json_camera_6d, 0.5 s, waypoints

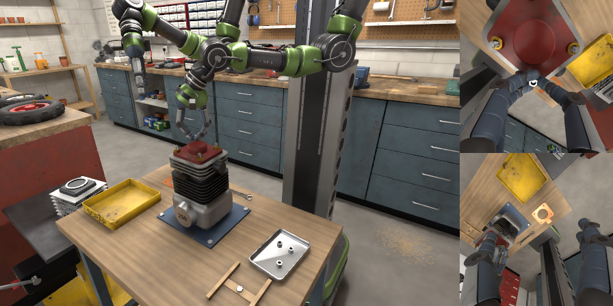R -276 -208 825, 4 90 44, -28 -41 87, 126, tips 0 -75 146, 12 74 147, -12 74 147. L -103 -53 788, 3 90 44, -100 6 -5, 0, tips 0 8 145, 12 -4 145, -12 -11 146. Base. Camera 549, -4 -90 -44
{"right": {"position": [-0.276, -0.208, 0.825], "rotation": [-0.958, 0.156, -0.241, -0.285, -0.411, 0.866], "gripper": 0.126, "thumb": [0.000, -0.075, 0.146], "index": [0.012, 0.074, 0.147], "middle": [-0.012, 0.074, 0.147]}, "left": {"position": [-0.103, -0.053, 0.788], "rotation": [0.068, 0.436, -0.897, -0.997, 0.057, -0.048], "gripper": 0.000, "thumb": [0.000, 0.008, 0.145], "index": [0.012, -0.004, 0.145], "middle": [-0.012, -0.011, 0.146]}, "base": [0.000, 0.000, 0.000]}

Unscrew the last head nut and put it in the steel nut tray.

{"right": {"position": [-0.276, -0.208, 0.826], "rotation": [-0.958, 0.154, -0.242, -0.285, -0.410, 0.867], "gripper": 0.126, "thumb": [0.000, -0.075, 0.146], "index": [0.012, 0.074, 0.147], "middle": [-0.012, 0.074, 0.147]}, "left": {"position": [-0.102, -0.055, 0.791], "rotation": [-0.259, 0.432, -0.864, -0.965, -0.082, 0.248], "gripper": 0.021, "thumb": [0.000, 0.020, 0.145], "index": [0.012, -0.020, 0.147], "middle": [-0.012, -0.019, 0.146]}, "base": [0.000, 0.000, 0.000]}
